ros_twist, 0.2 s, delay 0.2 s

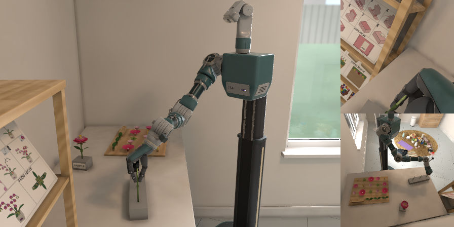R 720 -11 147, 16 16 -98, 87 -49 6, 0, tips 16 37 124, 17 53 125, 7 44 66, -10 42 59, -21 40 53. Base. Camera 1376 856 727, -67 -69 -28, -72 69 0

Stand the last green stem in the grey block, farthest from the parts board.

twist: {linear: {x: 0.003, y: -0.002, z: -0.021}, angular: {x: 0.00, y: 0.00, z: 0.00}}
gripper: {position: 0.001}
thumb: {thumb_x: 0.000, thumb_y: 0.000, thumb_z: 0.000}
index: {index_x: 0.000, index_y: 0.000, index_z: 0.000}
middle: {middle_x: 0.000, middle_y: 0.000, middle_z: 0.000}
ring: {ring_x: 0.000, ring_y: 0.000, ring_z: 0.000}
little: {little_x: 0.000, little_y: 0.000, little_z: 0.000}
cmd_vel: {linear: {x: 0.000, y: 0.000}, angular: {z: 0.00}}
